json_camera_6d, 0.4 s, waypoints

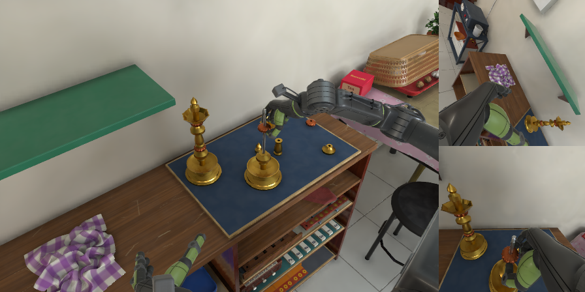R 135 -45 997, -41 74 53, -18 -64 75, 17, tips 18 24 107, 17 68 107, 7 45 63, -10 43 56, -22 42 51. L -84 178 576, 8 -47 88, 88 -38 -28, 96, tips 15 12 123, 21 -106 124, 4 -106 125, -13 -107 122, -28 -104 102. Base. Camera 841, -6 -75 -66
{"right": {"position": [0.135, -0.045, 0.997], "rotation": [-0.894, -0.210, -0.395, -0.181, -0.637, 0.750], "gripper": 0.017, "thumb": [0.018, 0.024, 0.107], "index": [0.017, 0.068, 0.107], "middle": [0.007, 0.045, 0.063], "ring": [-0.010, 0.043, 0.056], "little": [-0.022, 0.042, 0.051]}, "left": {"position": [-0.084, 0.178, 0.576], "rotation": [-0.462, -0.799, -0.385, 0.883, -0.376, -0.280], "gripper": 0.096, "thumb": [0.015, 0.012, 0.123], "index": [0.021, -0.106, 0.124], "middle": [0.004, -0.106, 0.125], "ring": [-0.013, -0.107, 0.122], "little": [-0.028, -0.104, 0.102]}, "base": [0.000, 0.000, 0.000]}

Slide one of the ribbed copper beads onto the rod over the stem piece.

{"right": {"position": [0.140, 0.017, 1.053], "rotation": [-0.896, -0.215, -0.389, -0.173, -0.638, 0.751], "gripper": 0.002, "thumb": [0.018, 0.031, 0.104], "index": [0.019, 0.060, 0.105], "middle": [0.007, 0.045, 0.063], "ring": [-0.010, 0.043, 0.056], "little": [-0.021, 0.041, 0.052]}, "left": {"position": [-0.084, 0.178, 0.576], "rotation": [-0.461, -0.799, -0.386, 0.884, -0.375, -0.279], "gripper": 0.096, "thumb": [0.015, 0.012, 0.123], "index": [0.021, -0.106, 0.124], "middle": [0.004, -0.106, 0.125], "ring": [-0.013, -0.107, 0.122], "little": [-0.028, -0.104, 0.102]}, "base": [0.000, 0.000, 0.000]}
